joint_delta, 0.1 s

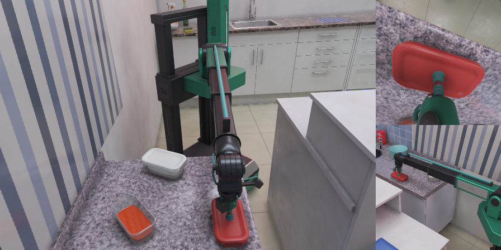R joints 47 87 242 254 0 -87 54, 714 -714 29, 0 1 -100, 98 -20 0, 0. Torso joints 532. Camera 1052 -1168 673, -64 59 -49, 70 71 -6

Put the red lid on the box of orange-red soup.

R517522500500500478429500
